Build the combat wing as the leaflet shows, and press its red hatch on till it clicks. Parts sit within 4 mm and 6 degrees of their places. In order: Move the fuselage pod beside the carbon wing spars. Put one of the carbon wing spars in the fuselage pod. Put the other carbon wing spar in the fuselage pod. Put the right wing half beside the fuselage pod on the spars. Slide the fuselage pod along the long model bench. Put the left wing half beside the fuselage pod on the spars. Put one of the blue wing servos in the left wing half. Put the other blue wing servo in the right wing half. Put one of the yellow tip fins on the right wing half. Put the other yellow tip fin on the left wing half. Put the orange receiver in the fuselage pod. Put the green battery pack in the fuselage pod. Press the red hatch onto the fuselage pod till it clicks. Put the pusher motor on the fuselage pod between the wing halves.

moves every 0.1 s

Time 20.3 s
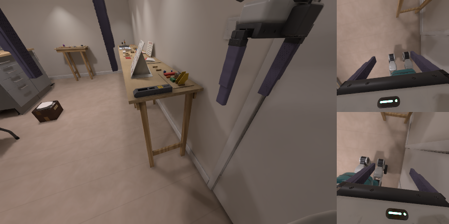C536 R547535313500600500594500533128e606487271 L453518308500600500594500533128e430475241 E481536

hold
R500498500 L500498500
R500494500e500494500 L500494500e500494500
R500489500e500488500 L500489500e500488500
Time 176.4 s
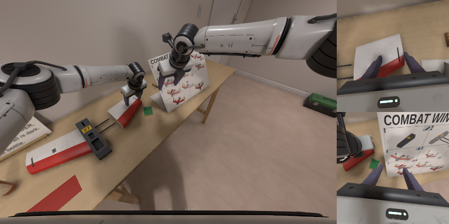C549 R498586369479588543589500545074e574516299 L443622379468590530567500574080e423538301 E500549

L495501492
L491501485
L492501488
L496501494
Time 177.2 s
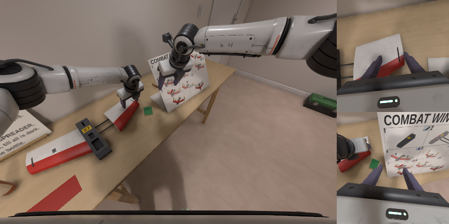C549 R498586369479588542589500545074e574516299 L440622374468590530568499574080e416536299 E500549

L498500500
hold
L499501500
L498500500
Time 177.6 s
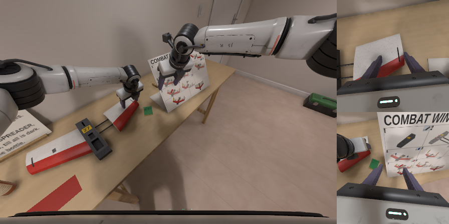C549 R498586369479588543589500545074e574516299 L440623374468590530568499574080e416536299 E500549

L497500498
L497500497
L496500495
L495500493
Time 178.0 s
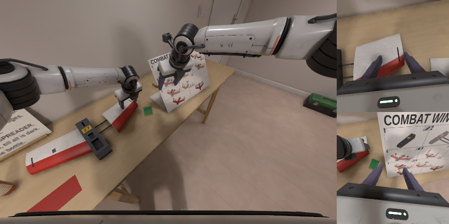C549 R498586369478588542589500545074e574516299 L438622372468590530568499574080e414536298 E500549

L496501494
hold
hold
hold
hold
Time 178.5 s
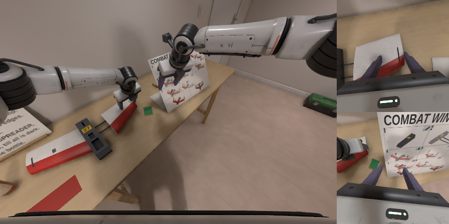C549 R498586369478588543589500545074e574516299 L437623371468590530568499574080e412536298 E500549

L494500494
L488500487
L482500481
L481500479500500500504
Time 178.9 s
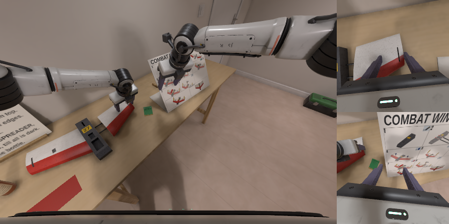C549 R498586369478588542589500545074e574516299 L434622367468590530568499574080e406534295 E500549

L487501485
L496501495500500500507
hold
hold
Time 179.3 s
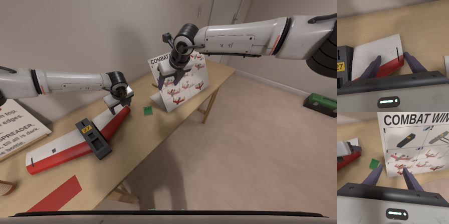C549 R498586369478588542589500545074e574516299 L429623362468590531568499574087e401533293 E500549

hold
L500500500500500499503
hold
hold
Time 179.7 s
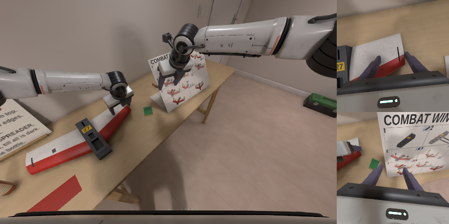C549 R498586369479588542589500545074e574516299 L429623362468590530568499574090e401533292 E500549

hold
L500488500499500500460
L500477500498499499460
L502474499494497493460
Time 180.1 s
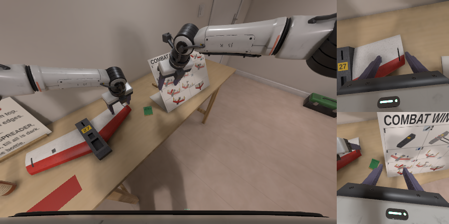C549 R498586369479588542589500545074e574516299 L429618362469591529567499574090e401531292 E500549

L503478497488495487500
L504480496485494483460
L505483495485494482471
L505487496488495485500
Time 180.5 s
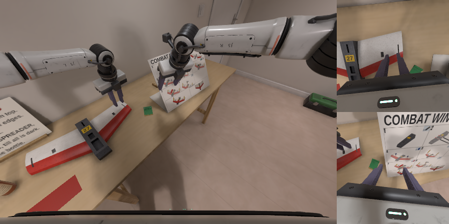C549 R498586369479588543589500545074e574516299 L431609360490599508561500579027e400530291 E500549

L504491498492497490500
L503495499496498494500
L501498499
hold
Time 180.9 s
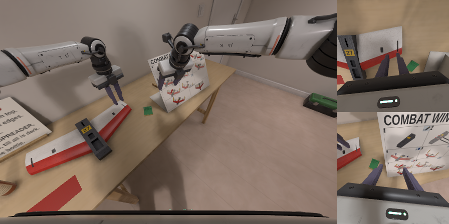C549 R498586369479588543589500545074e574516299 L432606359500600500558500581027e400531292 E500549

hold
hold
B497500497
B489500487
B477501474
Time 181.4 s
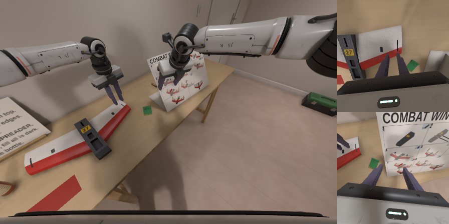C549 R498586369479588542589500545074e574516298 L432606359500600500558500582027e400530291 E500549

R502499498 L502498499 B465501461
B455502450
B447503440
R501499499 L501500500 B441503433
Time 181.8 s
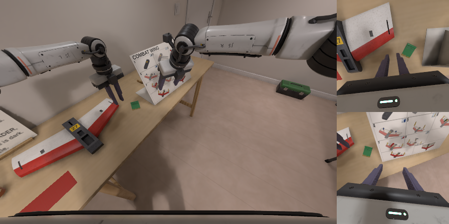C549 R498586369478588542589500545074e574516299 L433606359500600500558500581027e400530291 E500549

B437504429
L501499500500501500500 B436504427
B437504428
B440504432
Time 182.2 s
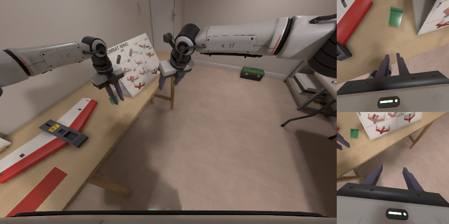C549 R498586369478588543589500545074e574516299 L433606360500600500559500581027e401531292 E500549

L499501500 B445504438
B453503446
B463502457
R499501502 L499501501 B473501469
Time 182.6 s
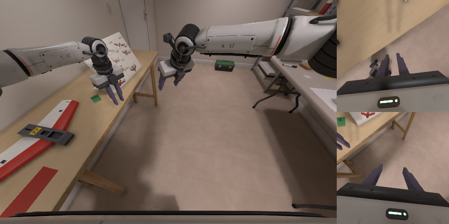C549 R498586369478588543589500545074e574516299 L433606360500600500559500581027e401531293 E500549

B485500482
R498501501 L498501501
R498502501 L498501501500499500500 B506500499
B513500499
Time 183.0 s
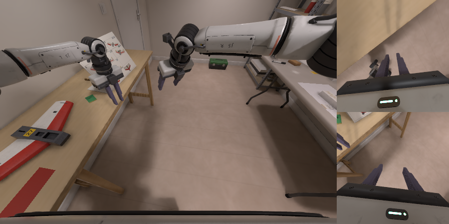C549 R498586369478588543589500545074e574516299 L432606360500600500558500581027e400531292 E500549

B520500496
B527500495
B533500494
B539499493
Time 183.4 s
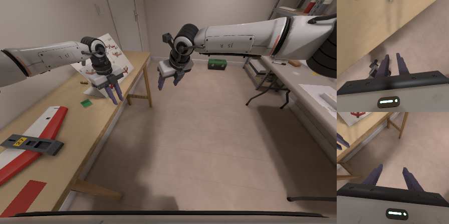C549 R498586369479588543589500545074e574516301 L432606360500600501558500582027e400531294 E500549

B545499491
B551500490
B556500490
B560499489
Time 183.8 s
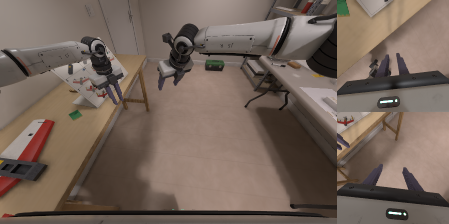C549 R498586369479588543589500545074e574516299 L432606360500600500558500582027e400530292 E500549

B563499488
B566499488
B569499488
B571499487
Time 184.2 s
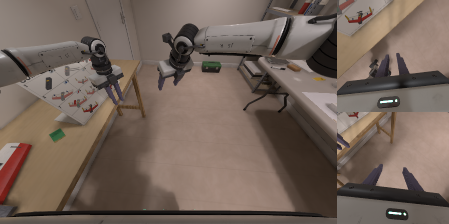C549 R498586369479588543589500545074e574516303 L432606360500600500558500582027e401530296 E500549

B571500487
B571500487
B570499487
B569499487
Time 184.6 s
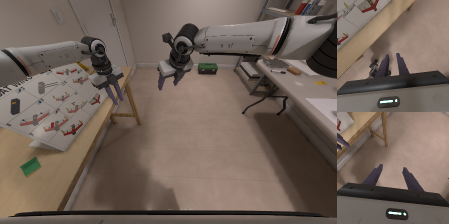C549 R498586369479588542589500545074e574516299 L432606360500600500558500582027e401530292 E500549

B567499488
B564499489
B560499489
B556500489
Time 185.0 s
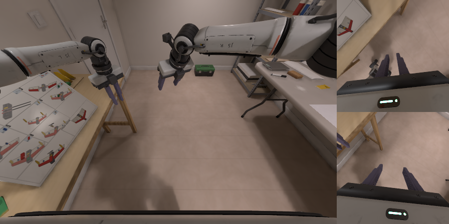C549 R498586369479588542589500545074e574516299 L432606359500600500558500582027e401530291 E500549

B552500490
B546500492
B540499493
B534500494
